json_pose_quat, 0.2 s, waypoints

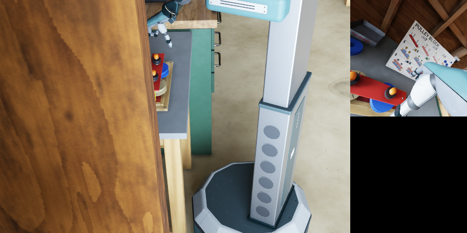R 411 58 1016, 0 0 -100, 99 11 0, 72, tips 15 -12 123, 15 106 124, 6 44 75. Base. Camera -408 1299 1847, 40 -66 -63, -87 -48 -6
{"arm": {"position": [0.411, 0.058, 1.016], "rotation": [0.002, -0.665, -0.747, -0.001], "gripper": 0.072, "thumb": [0.015, -0.012, 0.123], "index": [0.015, 0.106, 0.124], "middle": [0.006, 0.044, 0.075]}, "base": [0.000, 0.000, 0.000]}

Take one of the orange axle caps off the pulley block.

{"arm": {"position": [0.411, 0.062, 1.010], "rotation": [0.002, -0.665, -0.747, -0.002], "gripper": 0.056, "thumb": [0.015, 0.000, 0.124], "index": [0.015, 0.095, 0.125], "middle": [0.006, 0.043, 0.075]}}
